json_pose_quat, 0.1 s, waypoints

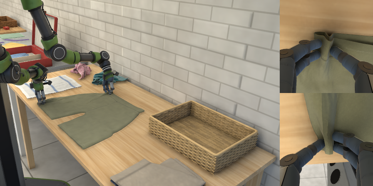R 29 292 18, 0 0 -100, 69 -72 0, 12, tips 0 -11 146, 12 18 147, -12 18 147. L 420 503 18, 0 0 -100, 69 -72 0, 14, tips 0 15 146, 12 -16 146, -12 -17 146. Base. Camera 783 -1193 777, -8 91 -41, 100 10 2
{"right": {"position": [0.029, 0.292, 0.018], "rotation": [0.001, -0.927, -0.374, -0.001], "gripper": 0.012, "thumb": [0.000, -0.011, 0.146], "index": [0.012, 0.018, 0.147], "middle": [-0.012, 0.018, 0.147]}, "left": {"position": [0.420, 0.503, 0.018], "rotation": [0.001, -0.927, -0.374, 0.001], "gripper": 0.014, "thumb": [0.000, 0.015, 0.146], "index": [0.012, -0.016, 0.146], "middle": [-0.012, -0.017, 0.146]}, "base": [0.000, 0.000, 0.000]}

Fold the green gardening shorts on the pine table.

{"right": {"position": [0.028, 0.292, 0.015], "rotation": [0.003, -0.928, -0.373, 0.001], "gripper": 0.000, "thumb": [0.000, -0.005, 0.146], "index": [0.012, 0.012, 0.147], "middle": [-0.012, 0.014, 0.147]}, "left": {"position": [0.420, 0.503, 0.016], "gripper": 0.000, "thumb": [0.000, 0.010, 0.146], "index": [0.012, -0.013, 0.146], "middle": [-0.012, -0.012, 0.146]}}
